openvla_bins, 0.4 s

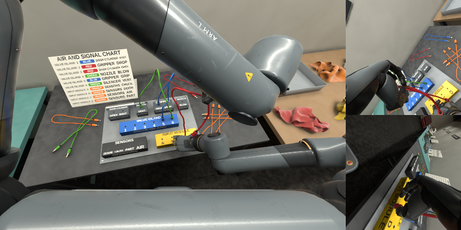R 58 133 649, 8 3 100, -99 12 8, 24, tips 17 26 124, 25 67 125, 6 67 125, -14 68 121. L 91 -59 430, -34 54 77, 12 84 -53, 0, tips 17 -36 108, 24 -52 109, 6 -45 64, -14 -43 56. Base. Head 0 57. Camera 715, 0 -54 -84

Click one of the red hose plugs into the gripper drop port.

127 127 128 128 128 128 64 128 128 128 128 128 128 128 128 128 128 128 128 128 128 128 128 128 128 0 128 128 128 128 128 128 128 128 128 128 128 128 128 128 128 128 128
